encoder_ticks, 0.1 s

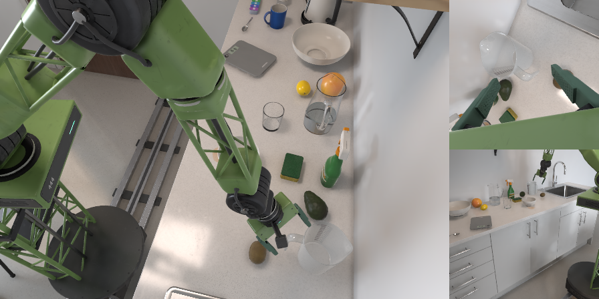R joints 14 44 118 -3 -12 -134, 857 -200 173, 49 -11 -86, -75 -56 -35, 104. Torso joints 868. Base. Camera 699 -491 1001, -2 56 -83, 100 2 -1
2210,2547,3388,2017,1914,527,104,868,0,0,2048

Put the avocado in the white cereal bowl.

2206,2548,3385,2005,1925,542,104,868,0,0,2048
